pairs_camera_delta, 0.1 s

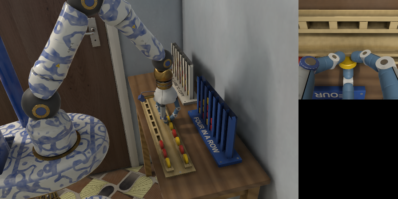R 71 74 1039, 10 83 55, 31 -55 78, 14, tips 0 -15 146, 13 7 146, -14 8 146. Base. Camera 1425, -9 -83 -54

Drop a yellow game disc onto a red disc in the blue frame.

position x=+0 y=+0 z=+0 grip=-14 thumb thumb_x=+0 thumb_y=+4 thumb_z=-3 index index_x=-7 index_y=-3 index_z=-4 middle middle_x=+8 middle_y=-5 middle_z=-5 | base forward=+0 left=+0 turn_left=+0.0
